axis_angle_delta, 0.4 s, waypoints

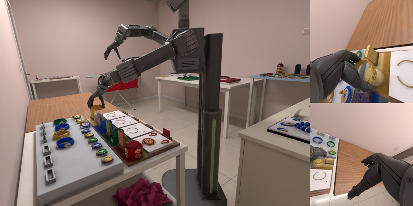R 531 -167 374, 0 0 -100, 100 0 0, 81, tips 13 -10 103, 18 89 104, 3 90 105, -11 90 102, -24 88 86. L 616 25 75, 0 1 -100, -99 17 1, 69, tips 12 2 105, 18 -79 106, 3 -80 105, -11 -75 102, -23 -75 92. Base. Camera 213 1087 378, 3 -96 -27, -100 -2 -5

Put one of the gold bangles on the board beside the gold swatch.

right position: 0.0 0.2 0.0
left position: 0.0 0.0 -2.0; rotation: -0.71 -0.70 -0.08 0.3; gripper: 5.5; thumb: 0.0 -1.6 0.1; index: -0.1 0.9 0.1; middle: 0.0 0.4 0.0; ring: 0.0 0.2 0.0; little: 0.0 -0.1 0.0
base: 0.0 0.0 0.0
